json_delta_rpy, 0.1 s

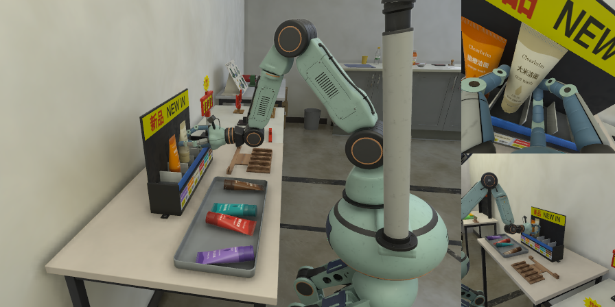R 576 1 187, 96 25 -11, 25 -97 -5, 33, tips 0 -58 147, 6 4 146, -7 4 146. Base. Camera 29 900 567, 35 -85 -39, -93 -38 -1

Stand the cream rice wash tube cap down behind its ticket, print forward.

{"arm": {"position": {"x": 4.4, "y": 0.2, "z": -7.1}, "rotation": {"roll": 0.1, "pitch": 0.5, "yaw": 0.4}, "grip": 0.13}}
